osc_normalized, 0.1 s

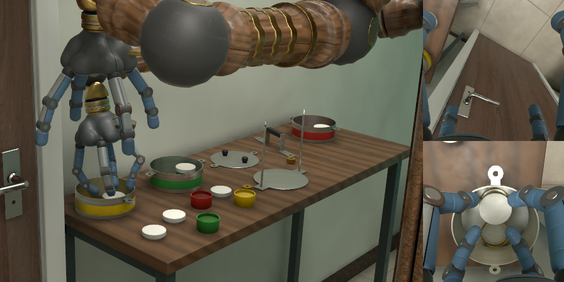R 660 244 65, -26 1 -97, 71 68 -18, 63, tips 0 -41 178, 41 0 178, 0 41 178, -41 -1 178. L 414 501 322, 0 0 -100, -96 29 0, 195, tips 0 110 179, 110 0 179, 0 -110 179, -110 0 179. Camera -506 1327 711, 59 -74 -32, -77 -63 4

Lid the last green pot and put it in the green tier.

[-0.045, 0.007, 0.069, 0.003, -0.005, -0.001, 0.30, 0.000, -0.006, 0.001, 0.000, 0.000, 0.000, 0.000, 0.000, 0.000, -0.003, 0.006, 0.001, 0.000, 0.000, 0.000, 0.000, 0.000, 0.000, -1.00, 0.000, 0.000, 0.000, 0.000, 0.000, 0.000, 0.000, 0.000, 0.000, 0.000, 0.000, 0.000]
